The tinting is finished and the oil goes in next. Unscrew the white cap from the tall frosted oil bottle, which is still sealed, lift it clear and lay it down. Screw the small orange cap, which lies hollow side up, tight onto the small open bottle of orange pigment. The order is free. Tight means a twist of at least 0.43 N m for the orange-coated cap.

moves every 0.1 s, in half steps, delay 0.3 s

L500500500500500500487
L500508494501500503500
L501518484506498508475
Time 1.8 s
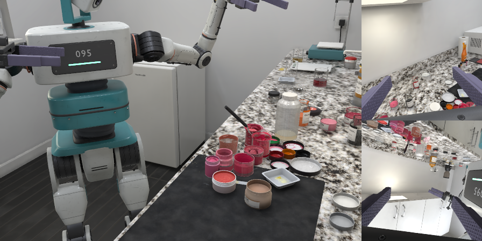C525 R418554471596512523476502597128e331617464 L575532535548522415413498450128e519587608

L504536468512496516500
L504556453515496526475
L504568442518494531500
L503572438521492532487e524462491
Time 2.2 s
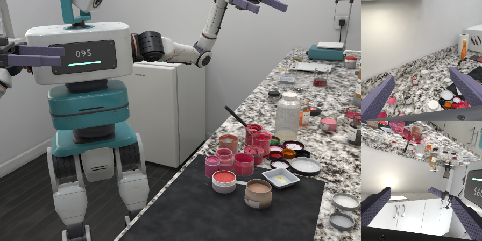C525 R418554471596512523476502597128e331617464 L575536531548529417414495449103e519585609

L503574436523490533500e534460479
L503576436523490533487
L503574438522488530500
L502574440522488530487
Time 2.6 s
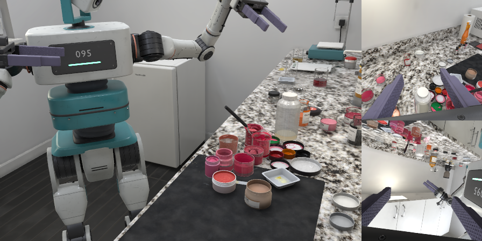C525 R418554471596512523476502597128e331617463 L576552518542552426420483442077e524577607

L502572440524486529500
L502572440524486529494
L502572440524484529500
L504570442525484527500
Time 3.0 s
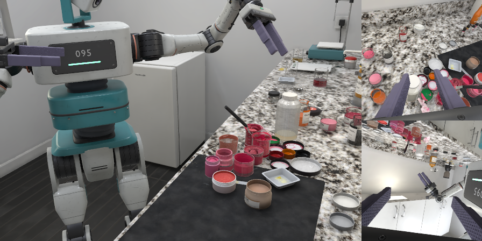C525 R418554471596512523476502597128e331617464 L576569504534574441431477431051e533567598

L502570442526484525500
L502570442526482523500
L502568442526480523500
L502568442527480521500
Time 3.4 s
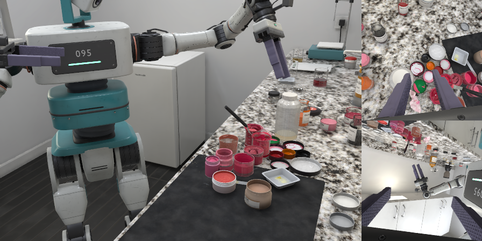C525 R418554471596512523476502597128e331617464 L577585491522590461446478419045e543562579

L502568442528482519500
Re498500499 L500568441528482519500e503500385
L501568450524484516500
L502566461518486510500
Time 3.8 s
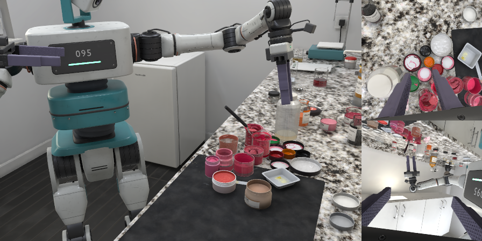C525 R418554471596512523476502597128e331617464 L577600478509598484462489408045e548562554

L502570475511492506500
L502568488504496501500
L501556496
L500540500
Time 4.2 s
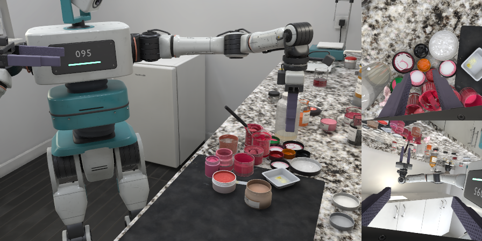C525 R418554471596512523476502597128e331617464 L577616469500600500472500404045e547564536

L500522500
L502508501
hold
hold
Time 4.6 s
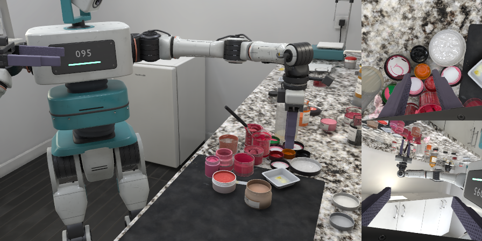C525 R418554471596512523476502597128e331617464 L577626468500600500473500404045e547567536

hold
L501502498
L501506498
L501510498
L501512498
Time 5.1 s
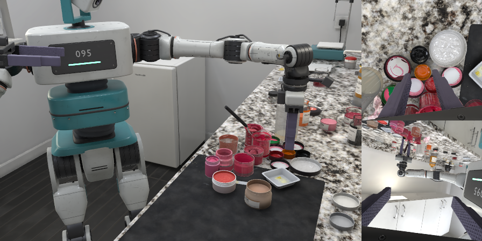C525 R418554471596512523476502597128e331617464 L578626468500600500473500404045e547567537

L501512496
L501510496
L500510500
L500510500
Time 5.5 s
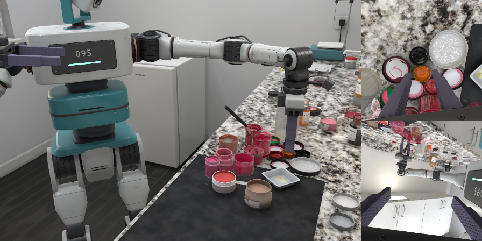C525 R418554471596512523476502597128e331617464 L578629468500600500473500404045e547568536

L500510500
L498510499
L500508500
L500506500
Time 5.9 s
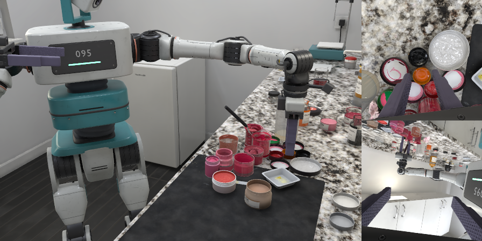C525 R418554471596512523476502597128e331617464 L578631468500600500473500404045e546569536

L500506500
L500506500
L500506500
L500508500
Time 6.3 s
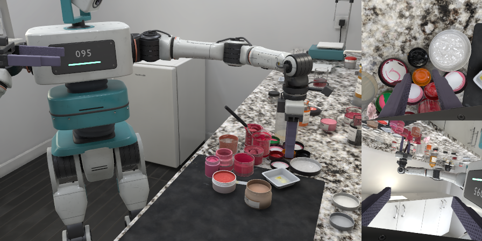C525 R418554471596512523476502597128e331617464 L578632468500600500472500404045e546569536

L500500500
hold
hold
hold
hold
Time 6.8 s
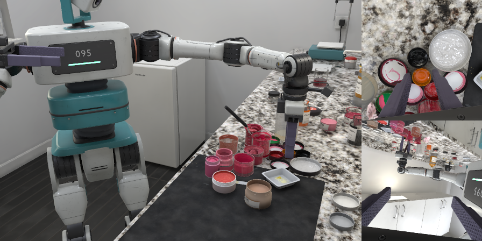C525 R418554471596512523476502597128e331617464 L578632468500600500473500404045e546569536

hold
L500500500500500500489
hold
hold
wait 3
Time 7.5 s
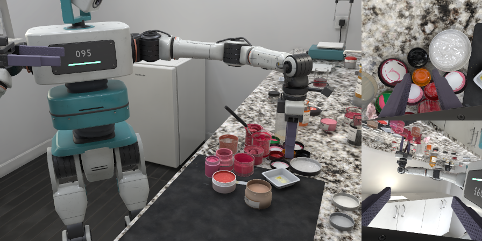C525 R418554471596512523476502597128e331617464 L578632468500600500473500404045e546569536

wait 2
R511500497507498498489 L500490500
R525500495515496498479 L500476500
R540500492524492497500 L500454500499500502500
R556498490533490494468 L496434501
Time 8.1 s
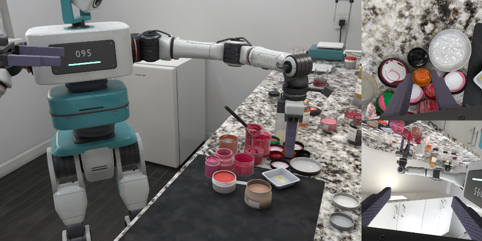C525 R418554471596512524476501597128e332617464 L578632468500600500473500404038e546569536

R565500487540488494500 L481422500496494505500
R567502486542486494488 L463418499492488512500
R567502486541484496500 L439422500488482519500
R569504486543484497489 L423428499484478524500
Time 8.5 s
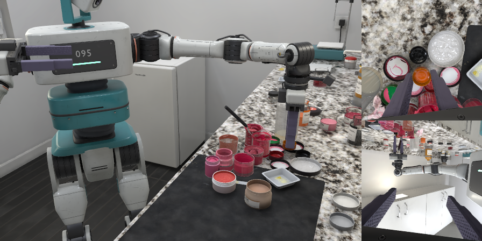C525 R429554469595503532469481593096e340621464 L577620468499600499473499404038e547565536

R571506487542484499500e565516514 L416432499483476528500
R571508487542482501489 L412432499484474531500
R571510487542480501500 L410432499483474533500
R564510489538482499500 L416436499486478531500
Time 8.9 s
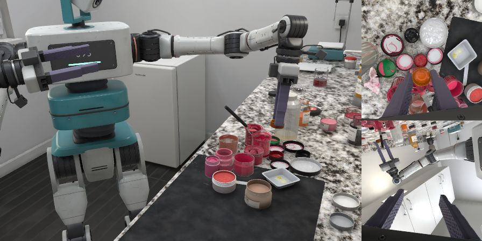C525 R444555466590488543457454577073e354625466 L562603467486598487489485402038e548563544

R540504494521490500500e505492491 L448462498491488520500
R511500497506498500500e452478466 L482488498
Re433470460
Re437464461
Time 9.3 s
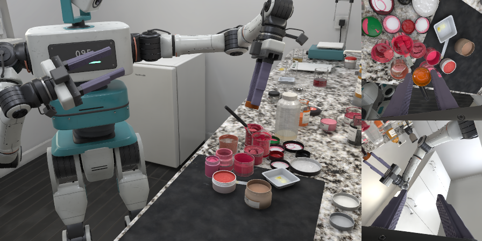C525 R459556463582474550447434554062e363625467 L545589467470591472511474404038e548562551

Re442460463
Re448458467
Re453456468
Re459452470
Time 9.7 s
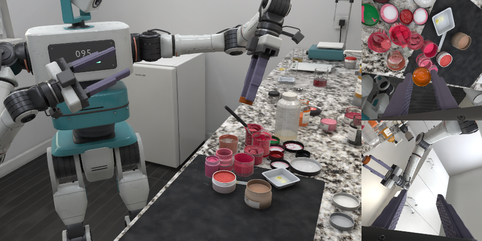C525 R459556463583474550447434553062e349617459 L544588467468590472511474404038e548562551

Re464452474
R500500500500500500494e469454478
R520504496512494502500e506474481 L477482499497492510500
R551510491529484503500e558504489 L442452498493484523500
